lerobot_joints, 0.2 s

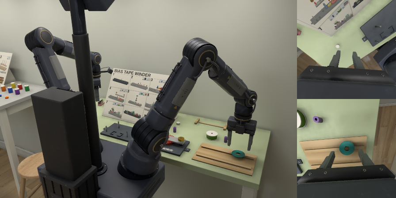R joints 19 18 -23 101 -11 50 -34, 358 -476 61, 0 0 -100, 1 -100 0, 72. L joints 53 3 50 113 -25 65 -38, 354 297 151, 0 0 -100, -71 -71 0, 36. Torso joints 493. Base. Camera -662 -608 663, 81 46 -37, 48 -87 -2
{"right_j1.pos": 19.0, "right_j2.pos": 17.9, "right_j3.pos": -22.7, "right_j4.pos": 100.7, "right_j5.pos": -11.0, "right_j6.pos": 50.4, "right_j7.pos": -34.2, "right_grip.pos": 65, "left_j1.pos": 53.3, "left_j2.pos": 3.3, "left_j3.pos": 49.6, "left_j4.pos": 113.4, "left_j5.pos": -24.9, "left_j6.pos": 65.2, "left_j7.pos": -38.0, "left_grip.pos": 33, "t1.pos": 492.7, "forward.pos": 0.0, "left.pos": 0.0, "turn_left.pos": 0.0}

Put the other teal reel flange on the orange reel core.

{"right_j1.pos": 19.9, "right_j2.pos": 19.6, "right_j3.pos": -22.6, "right_j4.pos": 101.3, "right_j5.pos": -10.4, "right_j6.pos": 48.1, "right_j7.pos": -34.6, "right_grip.pos": 65, "left_j1.pos": 53.3, "left_j2.pos": 3.4, "left_j3.pos": 49.6, "left_j4.pos": 113.3, "left_j5.pos": -25.0, "left_j6.pos": 65.3, "left_j7.pos": -37.9, "left_grip.pos": 33, "t1.pos": 492.7, "forward.pos": 0.2, "left.pos": -0.3, "turn_left.pos": 0.0}
